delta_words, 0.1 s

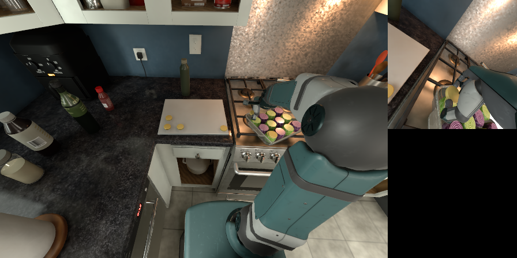R 301 511 525, -1 100 1, 30 0 95, 21, tips 17 22 106, 17 71 108, 6 45 64. Base. Head 0 50. Camera 1539, 0 77 64, 100 0 0

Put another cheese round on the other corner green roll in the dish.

R right 25 down 4 near 11 cw 2 close 4t500502499i500497499m500500500 B500500500
